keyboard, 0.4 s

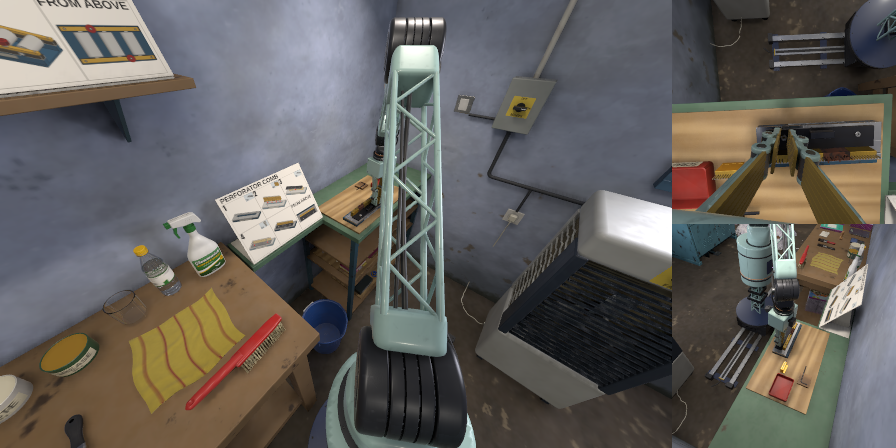R 216 684 991, 0 100 0, -78 0 -62, 14. Base. Camera 1600, 0 65 76, 100 0 0

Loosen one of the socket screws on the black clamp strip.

> e35
